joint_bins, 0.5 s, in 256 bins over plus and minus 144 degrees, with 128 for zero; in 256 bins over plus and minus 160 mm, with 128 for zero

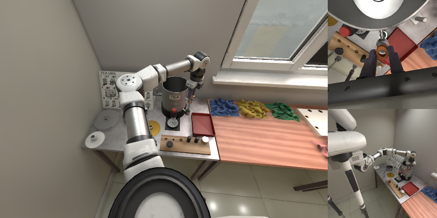R joints -19 97 91 83 85 91 -106, 784 -220 258, 2 2 -100, 67 -74 0, 24. Torso joints 674. Base. Camera 249 -6 744, 67 -5 -74, -8 -100 0

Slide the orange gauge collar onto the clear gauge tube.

129 128 129 127 128 127 111 49 128 128 128 128
